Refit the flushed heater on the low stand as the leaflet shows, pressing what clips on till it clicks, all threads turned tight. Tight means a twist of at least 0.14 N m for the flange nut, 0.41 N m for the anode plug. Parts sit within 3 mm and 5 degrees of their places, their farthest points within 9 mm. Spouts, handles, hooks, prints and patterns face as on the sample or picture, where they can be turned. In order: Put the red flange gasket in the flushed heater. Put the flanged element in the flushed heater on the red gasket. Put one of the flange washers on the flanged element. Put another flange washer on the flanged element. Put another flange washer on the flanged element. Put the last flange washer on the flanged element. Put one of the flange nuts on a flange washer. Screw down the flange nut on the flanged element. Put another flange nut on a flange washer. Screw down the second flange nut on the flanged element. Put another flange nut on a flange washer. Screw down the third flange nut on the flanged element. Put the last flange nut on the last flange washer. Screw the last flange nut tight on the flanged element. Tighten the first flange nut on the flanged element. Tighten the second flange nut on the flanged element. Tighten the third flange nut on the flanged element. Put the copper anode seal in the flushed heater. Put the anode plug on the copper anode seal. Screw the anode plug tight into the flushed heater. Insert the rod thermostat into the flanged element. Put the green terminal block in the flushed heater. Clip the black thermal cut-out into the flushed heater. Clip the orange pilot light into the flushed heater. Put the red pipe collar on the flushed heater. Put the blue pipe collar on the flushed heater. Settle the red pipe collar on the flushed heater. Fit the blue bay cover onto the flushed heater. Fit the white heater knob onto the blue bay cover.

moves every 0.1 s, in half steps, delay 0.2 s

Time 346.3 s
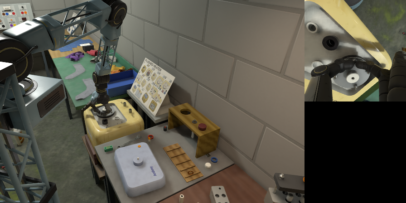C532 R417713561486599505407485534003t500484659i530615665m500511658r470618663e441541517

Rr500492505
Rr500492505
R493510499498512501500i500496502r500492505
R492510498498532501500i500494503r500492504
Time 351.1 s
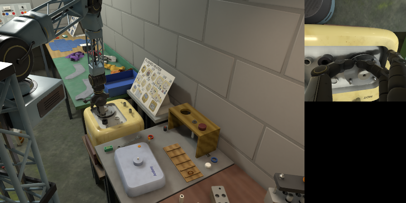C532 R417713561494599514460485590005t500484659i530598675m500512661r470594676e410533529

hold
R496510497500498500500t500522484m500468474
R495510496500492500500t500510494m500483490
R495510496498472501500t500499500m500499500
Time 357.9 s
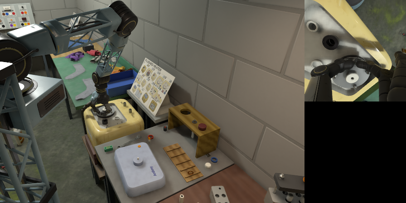C532 R417713561487599505407486533005t500484659i530613666m500512661r470613666e454549509

Ri500492505r500492505
R496506500498508501500i500492505r500492505
R496506500498526501500i500493504r500494503e565508444
R496508500500542500500
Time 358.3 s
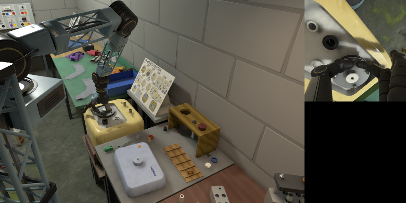C532 R417713561487599505407486533005t500484659i530604672m500512661r470603672e454549509

R495508498499552498500
R495508498497556499500r500498501e535484469
R494508497497556499500e538490470
R494510497498554501500
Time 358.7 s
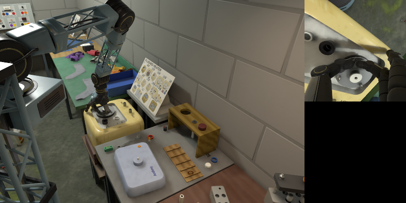C532 R417713561488599508418485556005t500484659i530597676m500512661r470597675e449545512

R493510495497550499500
R493510495497544499500
R494510494499526498500
R494510494500510500500
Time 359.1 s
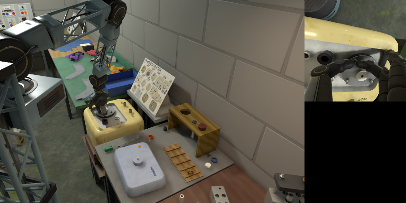C532 R417713561492599511445486583005t500484659i530597676m500512661r470596676e439540518

hold
hold
R494508494498498501500t500516489m500474483
R494506494500492500500t500504498m500493497e600512438
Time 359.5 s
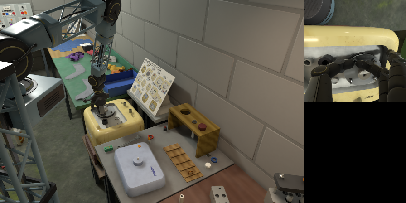C532 R417713561493599512456486588005t500484659i530597676m500512661r470596676e435538520

R495506496500474500500t500499500m500500501e621522424
R495506496500458500500m500501500
R496506497500448500500t500499500
R497506499500444500500t500498500m500502500
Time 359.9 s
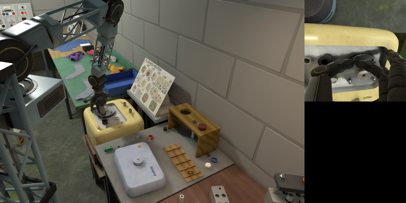C532 R417713561493599512448486585005t500484659i530597676m500512661r470596676e439540518

R497504499500444500500t500495500m500504500
R497504499500444500500t500495500m500505500
R496506500500442500500t500498499i500511494m500503499r500512493e618550408
R496506500500438500500t500501499i500516490r500517490
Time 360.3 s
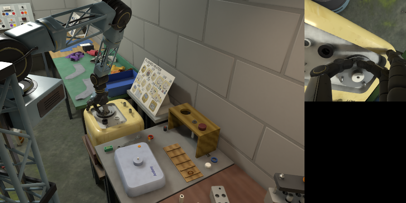C532 R417713561489599509420486558010t500482659i530597676m500514661r470596676e448544513

R497504499500436500500i500520487r500518489
R496504502500442500500t500504499i500519485m500496499r500520485
R495506503498466501500t500506500m500494500
Rt500505500
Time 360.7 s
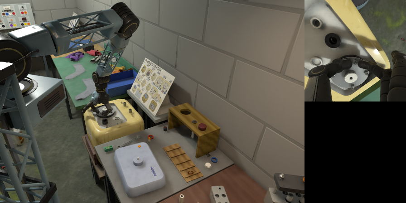C532 R417713561486599503403486519014t500480658i530611667m500517661r470610668e456551507

Rt500504500m500495500r500504497
Rt500500499i500501500m500498498
Rt500506495i500499501m500488492r500497503
R496504500500500500500t500514490i500496504m500476483r500493506
